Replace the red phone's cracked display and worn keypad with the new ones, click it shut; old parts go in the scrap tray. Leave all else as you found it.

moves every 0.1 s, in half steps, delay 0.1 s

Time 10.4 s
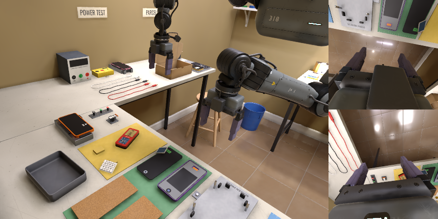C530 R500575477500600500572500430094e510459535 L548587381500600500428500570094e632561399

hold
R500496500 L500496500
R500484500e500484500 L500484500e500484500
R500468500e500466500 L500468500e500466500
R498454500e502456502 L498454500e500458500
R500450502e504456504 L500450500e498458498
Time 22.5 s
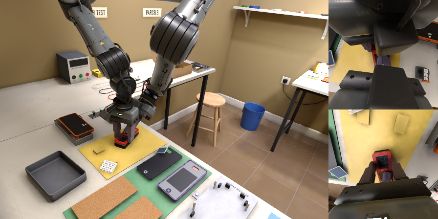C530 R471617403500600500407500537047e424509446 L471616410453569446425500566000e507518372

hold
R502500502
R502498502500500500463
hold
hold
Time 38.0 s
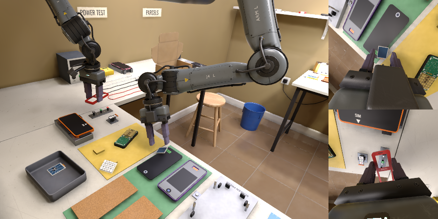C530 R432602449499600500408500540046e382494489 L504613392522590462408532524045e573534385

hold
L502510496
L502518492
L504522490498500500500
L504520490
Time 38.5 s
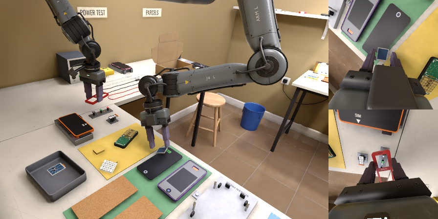C530 R432602449499600500408500540046e382494489 L505616390522590462408532523045e573535386

L502516492
L502512496
hold
hold
L502504498500500500486
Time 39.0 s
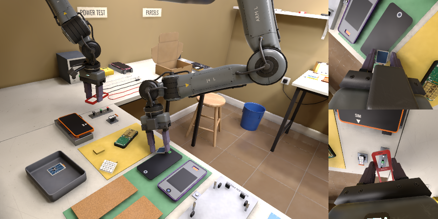C530 R432602449499600500408500540046e382494489 L505618389522590462408532523045e573535386

hold
hold
hold
hold
hold
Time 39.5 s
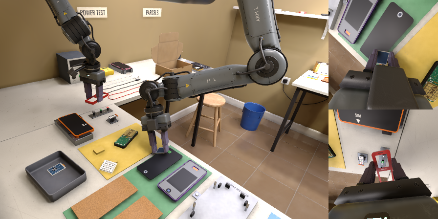C530 R432602449499600500408500540046e382494489 L505619389522590462408532523034e574535386

hold
L500500500500500500496
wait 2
L498498502
L496492504
L494484506
L488478507502500502500
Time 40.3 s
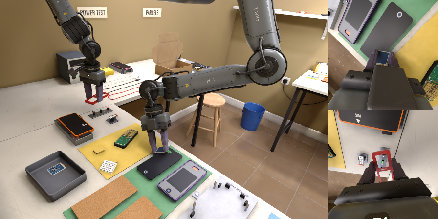C530 R432602449499600500408500540046e382494489 L505618389522590462408532523033e573535386

L461474514508504506500
L433476521513508513500
L413486526519508517500
L407498524521510519500
L407504524521510519500
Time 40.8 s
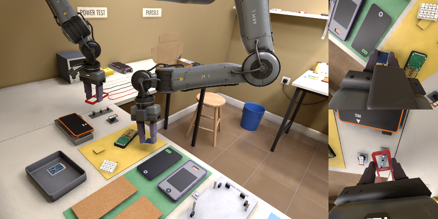C530 R432602449499600500408500540046e382494489 L491612394512595470407521530033e571539393

L411504522519508519500
L427510517515506515500
L447516512512504511500
L472518507508502506500
L488514503
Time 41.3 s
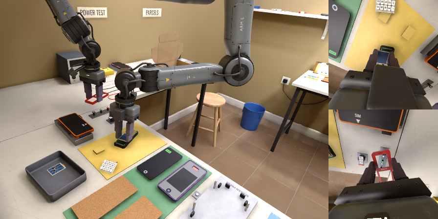C530 R432602449499600500408499540046e382494489 L470615399497599486408502538033e561546413

L496508500
hold
hold
hold
L502502502500500502500
L500504504500500504500
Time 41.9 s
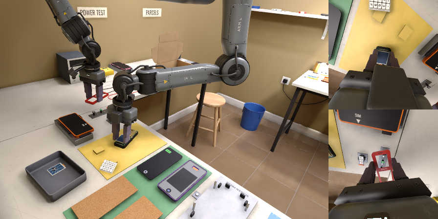C530 R432602449499600500408500540046e382494489 L468617399495599488408501539033e560546414

L500506502
L500508500
L500506500
L500504500
L500502500
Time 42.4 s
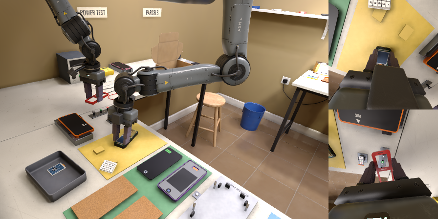C530 R432602449499600500408500540046e382494489 L468618400494599488408499539033e560546415

L500502500
hold
hold
L500502500500500500515
hold
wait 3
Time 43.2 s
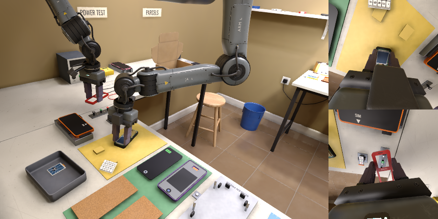C530 R432602449499600500408500540046e382494489 L468619400494599488408499539043e560546415

hold
L500500500
L500496500
L502492502
L504484506
L505480512502500498500
